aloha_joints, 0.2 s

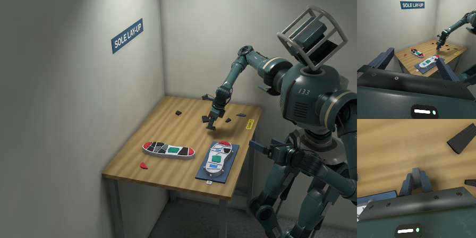R joints 90 105 -118 136 -132 68 89, 275 -437 50, 22 -23 -95, -73 -69 0, 22. L joints 23 46 5 109 -55 75 -65, 427 207 341, 18 -98 -7, -94 -15 -31, 110. Torso joints 410. Base. Camera 1263 1256 1179, -37 -79 -49, -89 45 -4
[0.405, 0.795, 0.082, 1.907, -0.964, 1.301, -1.140, 1.00, 1.563, 1.825, -2.068, 2.368, -2.296, 1.195, 1.546, 0.20, 0.410, 0.000, 0.000, 0.000]

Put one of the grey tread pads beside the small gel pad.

[0.405, 0.795, 0.082, 1.906, -0.964, 1.301, -1.140, 1.00, 1.590, 1.660, -2.037, 2.355, -2.242, 1.275, 1.662, 0.17, 0.410, 0.000, 0.000, 0.000]
